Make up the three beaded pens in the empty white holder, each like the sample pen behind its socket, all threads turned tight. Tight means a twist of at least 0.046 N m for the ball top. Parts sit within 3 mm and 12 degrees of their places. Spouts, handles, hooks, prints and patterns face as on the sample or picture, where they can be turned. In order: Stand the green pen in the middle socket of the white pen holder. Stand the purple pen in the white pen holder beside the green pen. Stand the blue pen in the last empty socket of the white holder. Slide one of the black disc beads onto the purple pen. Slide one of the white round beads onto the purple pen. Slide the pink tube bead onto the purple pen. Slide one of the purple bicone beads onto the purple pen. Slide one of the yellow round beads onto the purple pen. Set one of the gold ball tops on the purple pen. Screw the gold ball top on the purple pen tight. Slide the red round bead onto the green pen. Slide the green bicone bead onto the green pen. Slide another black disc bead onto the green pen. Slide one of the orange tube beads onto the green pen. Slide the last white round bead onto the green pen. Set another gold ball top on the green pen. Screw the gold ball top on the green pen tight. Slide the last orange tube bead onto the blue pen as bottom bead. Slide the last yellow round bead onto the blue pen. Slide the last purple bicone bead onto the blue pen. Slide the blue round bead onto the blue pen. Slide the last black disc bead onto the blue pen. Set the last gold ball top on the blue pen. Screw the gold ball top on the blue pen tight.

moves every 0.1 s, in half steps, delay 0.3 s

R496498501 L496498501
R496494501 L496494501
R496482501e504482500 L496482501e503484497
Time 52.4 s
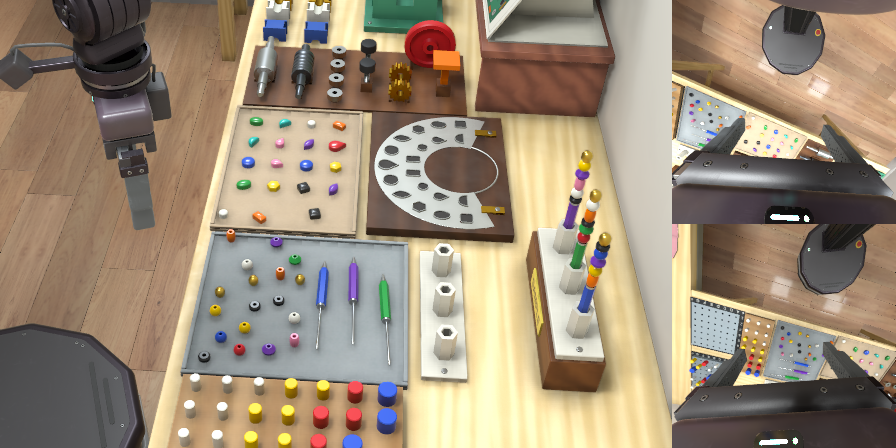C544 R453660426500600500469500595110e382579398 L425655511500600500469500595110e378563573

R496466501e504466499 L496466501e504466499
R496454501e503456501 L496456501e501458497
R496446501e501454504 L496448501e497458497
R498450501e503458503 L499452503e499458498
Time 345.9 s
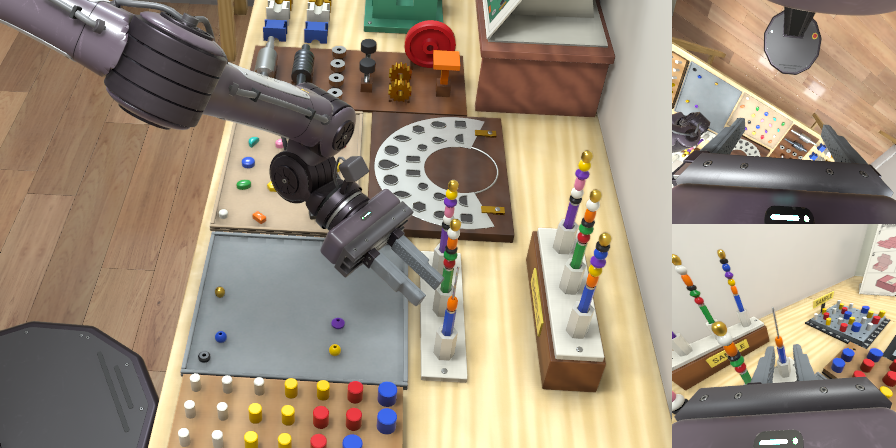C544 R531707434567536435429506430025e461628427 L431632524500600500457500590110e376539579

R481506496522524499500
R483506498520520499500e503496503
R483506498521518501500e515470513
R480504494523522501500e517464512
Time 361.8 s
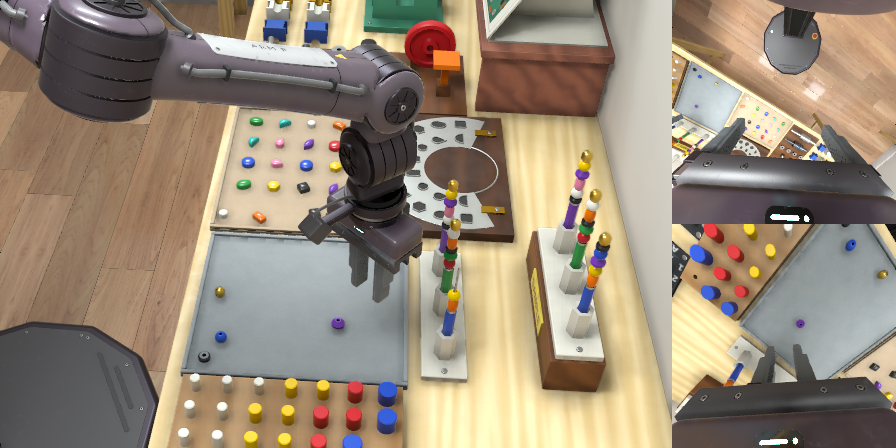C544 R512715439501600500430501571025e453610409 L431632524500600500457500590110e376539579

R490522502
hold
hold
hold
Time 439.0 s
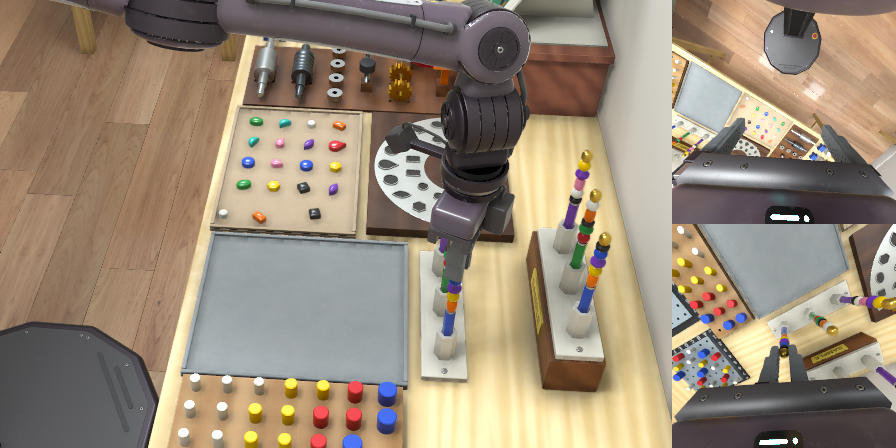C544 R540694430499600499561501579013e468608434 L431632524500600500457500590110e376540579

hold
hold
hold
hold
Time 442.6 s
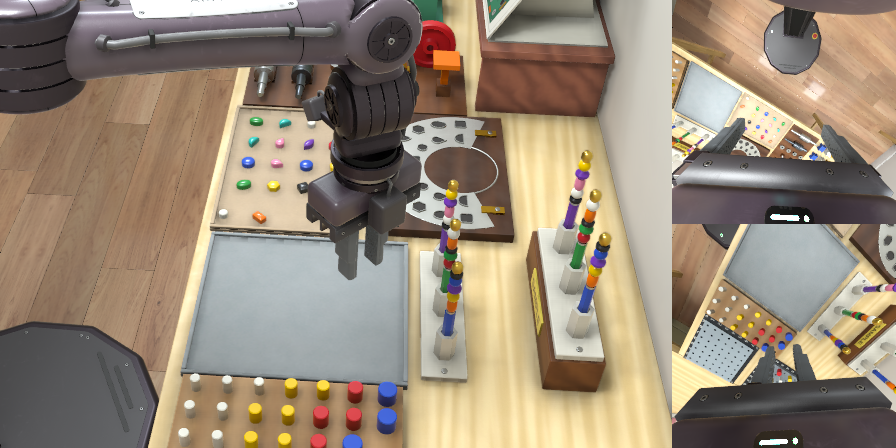C544 R511680418500600500578500563025e441599399 L431632524500600500457500590110e376539579

done
